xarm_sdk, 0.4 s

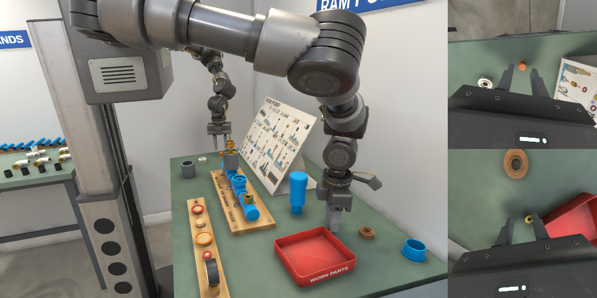R 540 -255 33, 0 0 -100, -25 -97 0, 37. L 297 340 44, 0 0 -100, 98 -20 0, 35. Base. Camera 216 -767 491, 8 92 -38, 99 -11 -6
right.set_servo_cartesian([540.5, -254.7, 33.0, 179.9, 0.1, -14.2])
right.set_gripper_position(287)
left.set_servo_cartesian([297.4, 339.8, 44.4, -180.0, 0.0, 78.4])
left.set_gripper_position(269)
base.move(0.0, 0.0, 0.0)

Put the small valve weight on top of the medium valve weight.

right.set_servo_cartesian([532.7, -260.1, 37.6, 179.9, 0.1, 0.5])
left.set_servo_cartesian([297.3, 339.8, 44.5, -180.0, 0.0, 78.4])
